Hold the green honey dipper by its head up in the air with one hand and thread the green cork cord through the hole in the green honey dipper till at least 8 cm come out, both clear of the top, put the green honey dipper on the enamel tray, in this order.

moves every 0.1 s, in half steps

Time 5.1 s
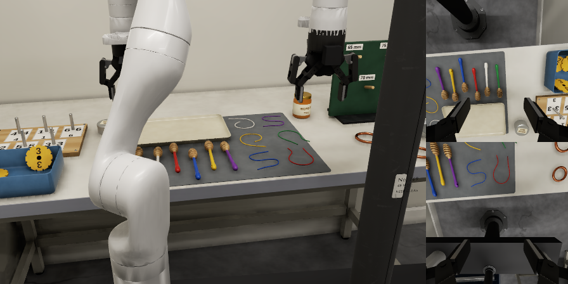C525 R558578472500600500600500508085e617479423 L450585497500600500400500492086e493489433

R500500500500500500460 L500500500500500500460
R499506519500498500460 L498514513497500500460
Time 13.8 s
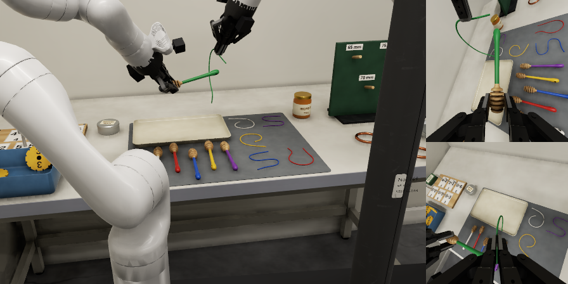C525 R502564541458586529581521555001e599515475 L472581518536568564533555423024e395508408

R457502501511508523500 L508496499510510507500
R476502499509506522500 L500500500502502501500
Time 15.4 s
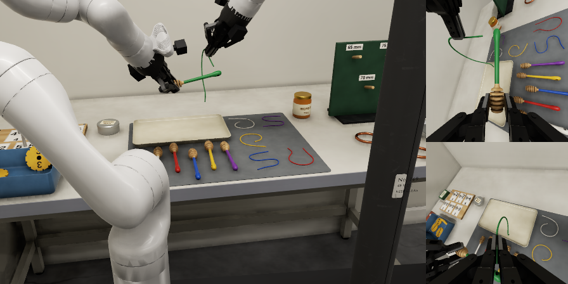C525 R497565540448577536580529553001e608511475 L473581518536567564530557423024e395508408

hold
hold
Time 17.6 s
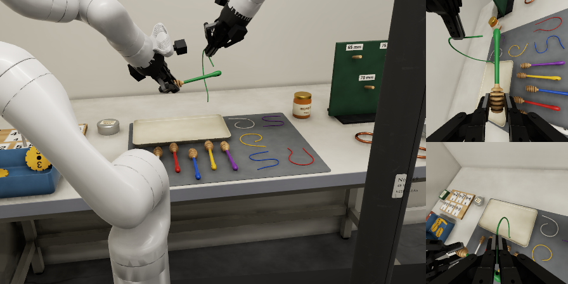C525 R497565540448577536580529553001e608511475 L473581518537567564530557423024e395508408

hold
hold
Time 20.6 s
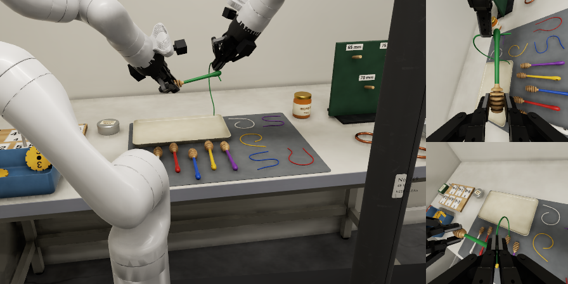C525 R502572529448577536580529553001e616504470 L473581518536567564530557423024e395508408

hold
hold
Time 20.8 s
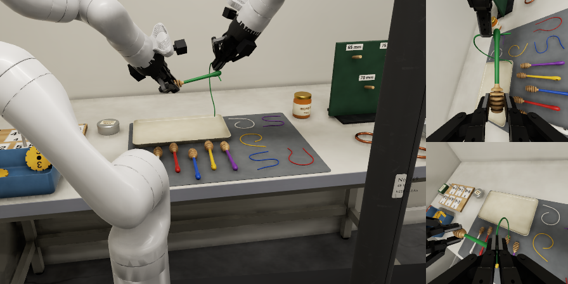C525 R502572529448577536580529553001e616504470 L473581518536567564530557423024e395508408

R500500500500500500529
hold
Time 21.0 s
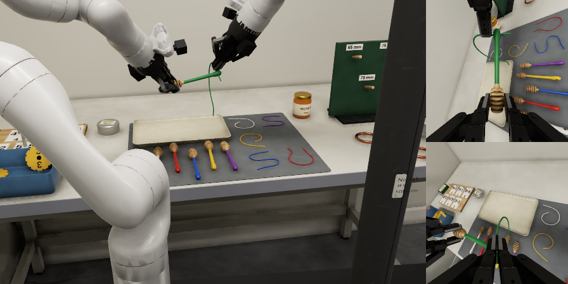C525 R502572529448577536580529553001e616504470 L473581518536567564530557423024e395508408

hold
hold
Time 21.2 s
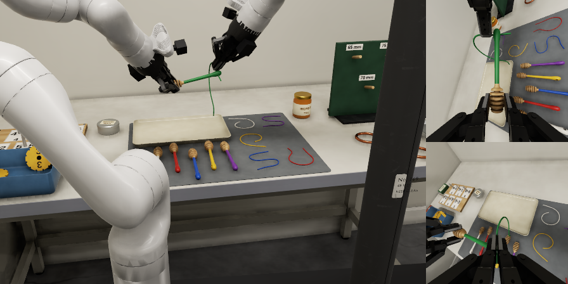C525 R502572529448577536580529553004e616504470 L473581518536567564530557423024e395508408

hold
hold
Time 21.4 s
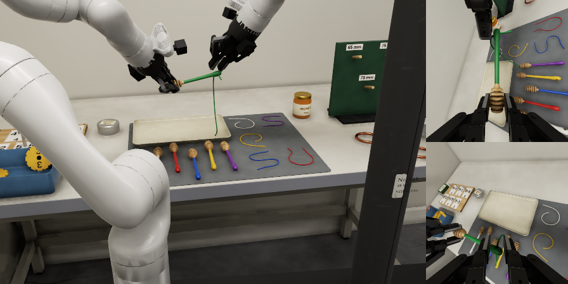C525 R502572529448577536580529553029e616504470 L473581518536567564530557423024e395508408

hold
hold
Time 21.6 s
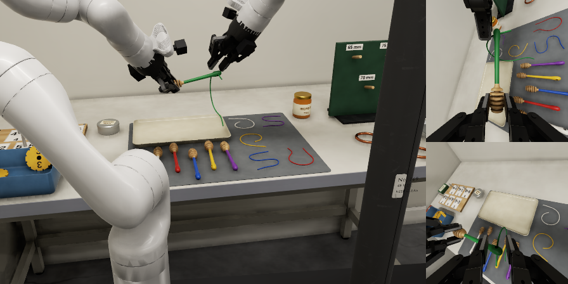C525 R502572529448577536580529553030e616504470 L473581518537567564530557423024e395508408

hold
R506496492
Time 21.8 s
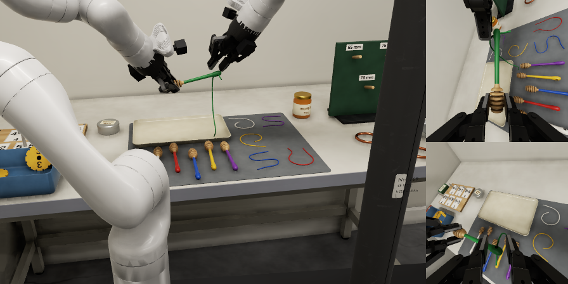C525 R502572529448577536580529553030e616504470 L473581518537567564530557423024e395508408

R515490483500502500500
R518492476
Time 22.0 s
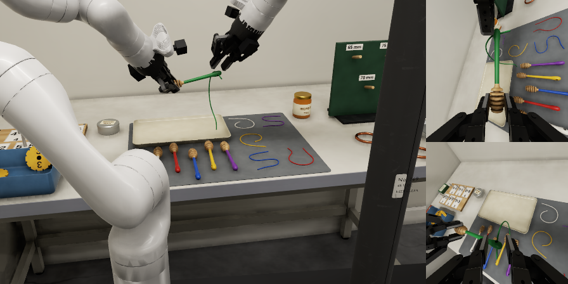C525 R504570527448577537580529552030e618502468 L473581518537567564530557423024e395508408

R516504475499500502500
R513516475497502500500
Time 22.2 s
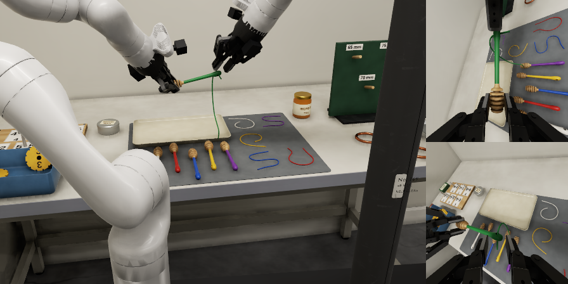C525 R505571524448577536580530552030e620500467 L473581518537567564530557423024e395508408

R510520480
R496524482
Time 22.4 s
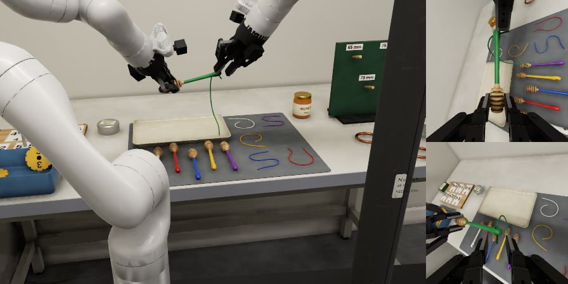C525 R506574522448577536581530551030e620499465 L473581518537567564530557423024e395508408

R495530494499500502500
R494520498
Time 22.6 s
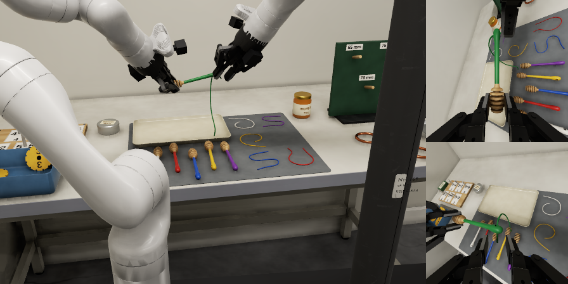C525 R506577521447577536580531551030e620499465 L473581518536567564530557423024e395508408

R498508499
hold
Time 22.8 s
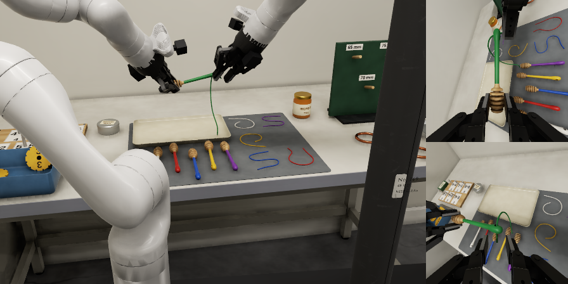C525 R505577521447577536580531551030e620499466 L473581518536568564530557423024e395508408

hold
hold
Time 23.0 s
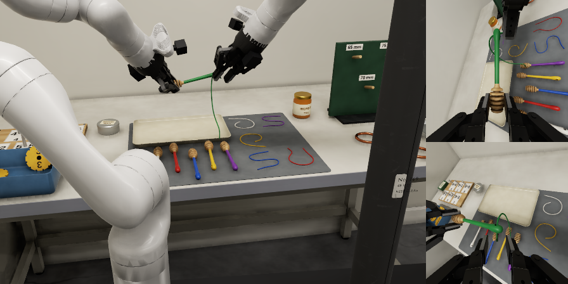C525 R505577521447577536580531551030e620499466 L473581518536567564530557423024e395508408

hold
hold
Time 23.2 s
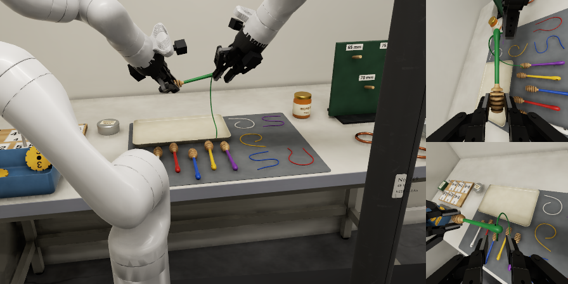C525 R505577521447577536580531551030e620499466 L473581518536567564530557423024e395508408

hold
hold
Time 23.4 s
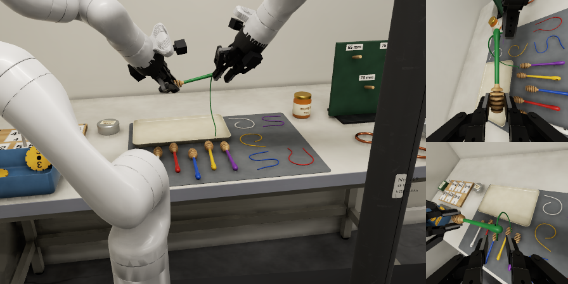C525 R505577521447577536580531551030e620499466 L473581518536567564530557423024e395508408

hold
hold
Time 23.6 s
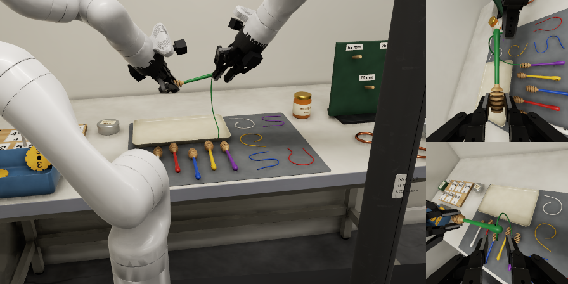C525 R505577521447577536580531551030e620499466 L473581518536567564530557423024e395508408

R500500500500502500469
hold
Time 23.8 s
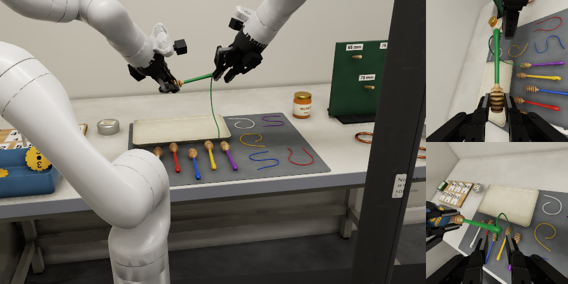C525 R505577521448577536581531550030e619499465 L473581518537567564530557423024e395508408

hold
hold
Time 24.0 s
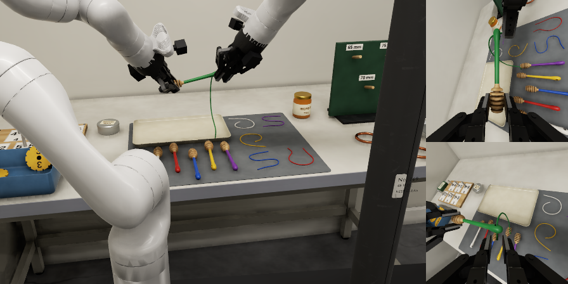C525 R505577521448577537581531550012e619499465 L473581518537567564530557423024e395508408

hold
hold
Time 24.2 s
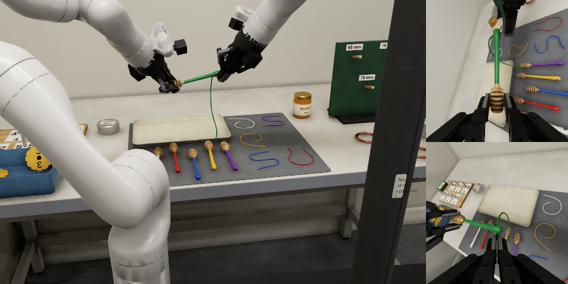C525 R505577521448577537581531550001e619499465 L473581518537567564530557423024e395508408

R500502500498500499500
R502504494491500498500 L499500502492502497500
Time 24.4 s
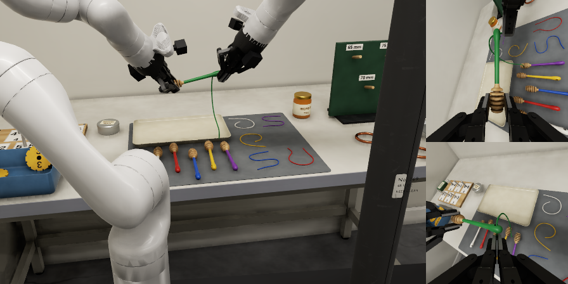C525 R505578521448578536581531550001e619499465 L473581518537568564530556423024e395508408

R504506488485500497500 L499500502484504495500
R506504482478502496500 L500500503475506494500
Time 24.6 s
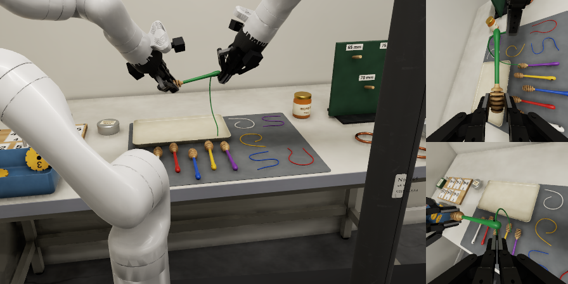C525 R506578519449581530581533547001e619501467 L473581518539571558530550418024e391512411

R507502470472504494500 L503500502470506493500
R510498463469504492500 L502500501466506492500
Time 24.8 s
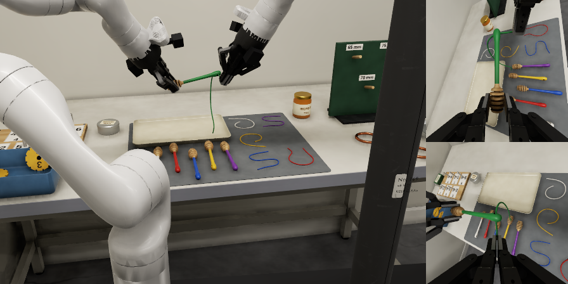C525 R507578517451583525583536543001e619503469 L473581518542575551529542414024e390517416

R508494452469502492500 L502498501466506492500
R510488445470502490500 L502498501468506494500
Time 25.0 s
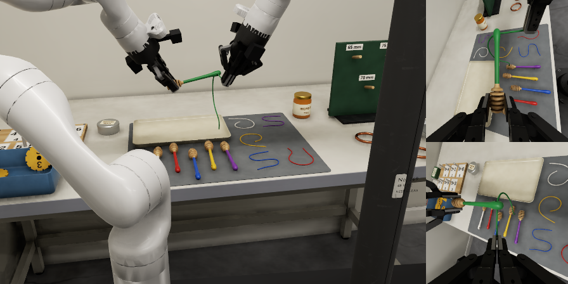C525 R508577510454588513584539537001e618504471 L473581518546581538528527408024e390520423

R512486439468504489500 L502498501466506495500e516524566
R513480438471504489500 L502496501469504495500
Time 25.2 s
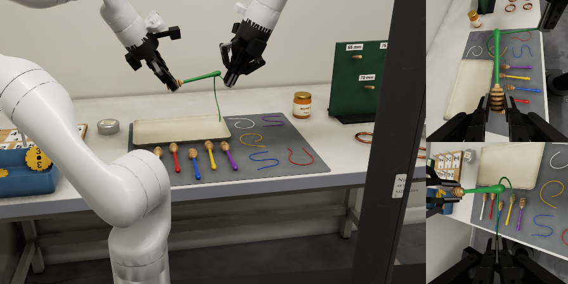C525 R510575504458591503587539531001e617505471 L472581518548584527527515405024e391523429

R510482443477502491500 L502496501472504497500
R504488464486502495500 L503498500484502498500
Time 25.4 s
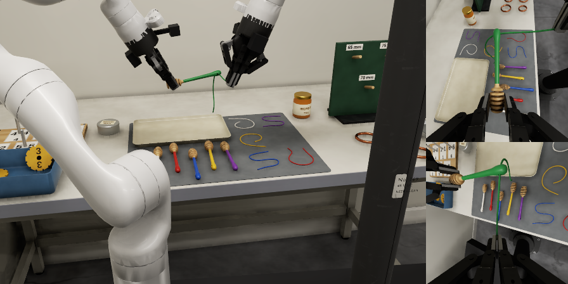C525 R510573498460592497588539527001e615505471 L473580518549585519526507404024e394524435

R503496490
hold
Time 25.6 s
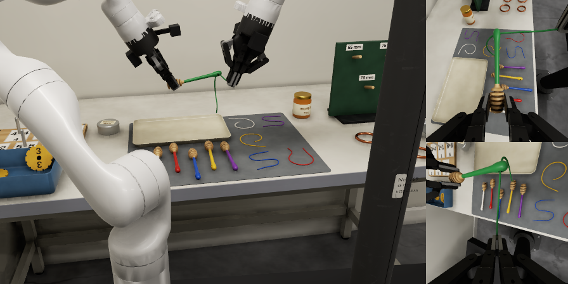C525 R511573498460592496588539526001e615505471 L473580518549585518526506404024e394524436

hold
hold
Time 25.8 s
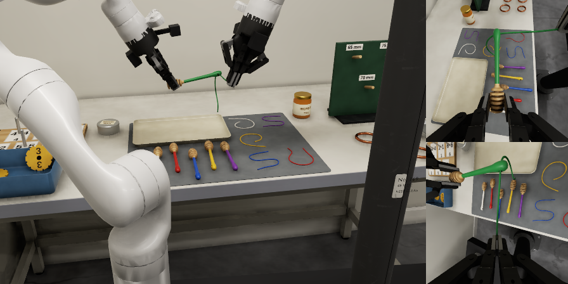C525 R511573498460592496588539526001e615505471 L473580518549585518526506404024e394524436

hold
hold
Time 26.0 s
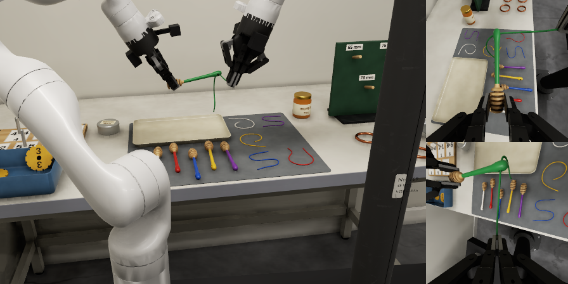C525 R511573498461592496588539526001e615505471 L473580518549585518526506404024e394524436

hold
hold
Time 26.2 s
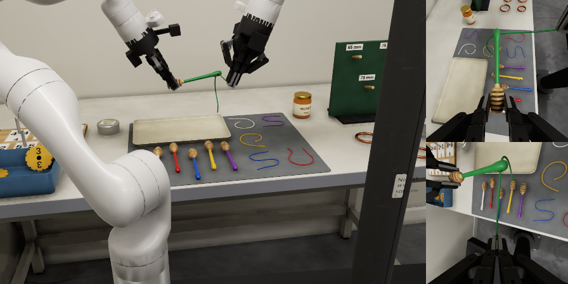C525 R511573498461592496588539526001e615505471 L473580518549585519526506404024e394524436

hold
hold
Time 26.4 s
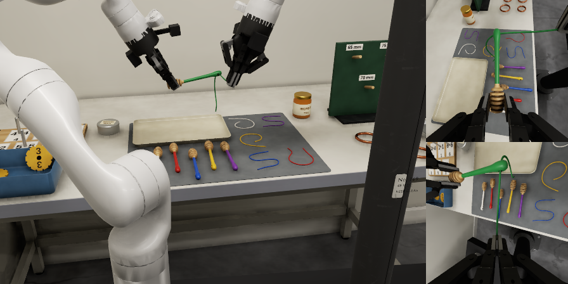C525 R511573498461592496588539526001e615505471 L473580518549585519526506404024e394524436

hold
hold
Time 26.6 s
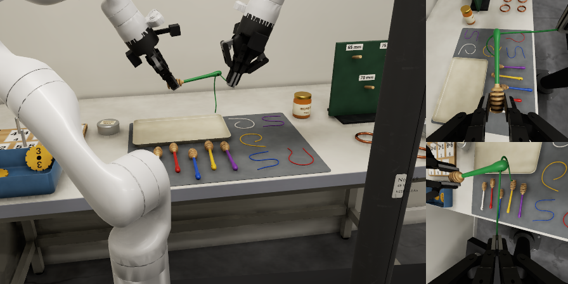C525 R511573498461592496588539526001e615505471 L473580518549585519526506404024e394524436

hold
hold
